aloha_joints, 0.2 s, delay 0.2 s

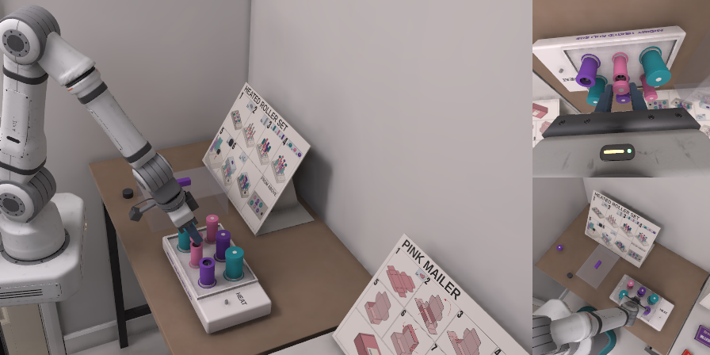R joints 23 6 139 46 21 -79, 449 -102 143, 40 11 -91, -26 97 0, 30. Torso joints 524. Base. Camera 349 -1252 1085, 19 81 -56, 98 -19 5
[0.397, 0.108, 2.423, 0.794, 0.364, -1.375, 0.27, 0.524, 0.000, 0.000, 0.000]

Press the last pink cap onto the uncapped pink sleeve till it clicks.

[0.397, 0.118, 2.424, 0.812, 0.356, -1.394, 0.00, 0.524, 0.000, 0.000, 0.000]
